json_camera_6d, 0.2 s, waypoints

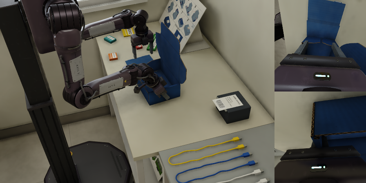R 143 23 1623, 53 53 66, -32 -60 73, 9. L 32 -201 1755, 7 77 64, 92 -30 26, 83. Base. Camera 1099, -8 -76 -64
{"right": {"position": [0.143, 0.023, 1.623], "rotation": [-0.786, 0.602, 0.141, -0.324, -0.596, 0.735], "gripper": 0.009}, "left": {"position": [0.032, -0.201, 1.755], "rotation": [-0.388, -0.566, 0.728, 0.919, -0.298, 0.258], "gripper": 0.083}, "base": [0.000, 0.000, 0.000]}

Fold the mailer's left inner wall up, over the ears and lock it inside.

{"right": {"position": [0.143, 0.039, 1.631], "rotation": [-0.779, 0.608, 0.153, -0.317, -0.593, 0.740], "gripper": 0.008}, "left": {"position": [0.017, -0.228, 1.788], "rotation": [-0.606, -0.477, 0.637, 0.793, -0.430, 0.432], "gripper": 0.076}, "base": [0.000, 0.000, 0.000]}
